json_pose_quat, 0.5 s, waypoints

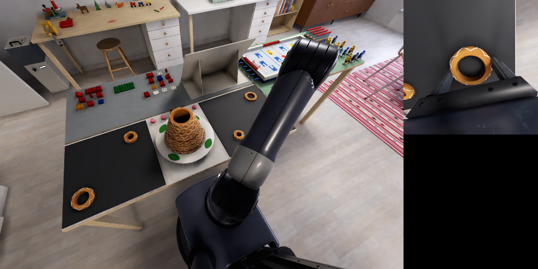R 347 -435 23, 0 1 -100, 0 -100 -1, 91. Base. Camera 5 124 694, 50 -22 -84, -40 -92 0
{"arm": {"position": [0.347, -0.435, 0.023], "rotation": [0.004, -1.000, -0.001, -0.002], "gripper": 0.091}, "base": [0.000, 0.000, 0.000]}

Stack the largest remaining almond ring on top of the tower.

{"arm": {"position": [0.347, -0.433, 0.073], "rotation": [0.006, -1.000, -0.001, 0.003], "gripper": 0.088}}
